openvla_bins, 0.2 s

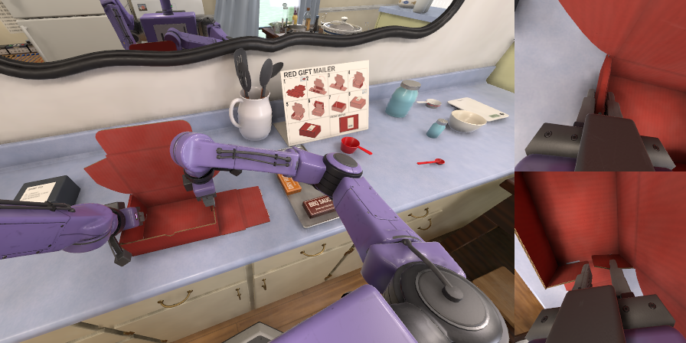R -146 72 589, -6 55 83, -30 -81 51, 35. L -359 138 581, -15 16 98, 96 -23 19, 22. Base. Camera 555, 0 -69 -72

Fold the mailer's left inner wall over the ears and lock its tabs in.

128 128 128 128 128 128 99 124 128 126 124 120 137 0 128 128 128
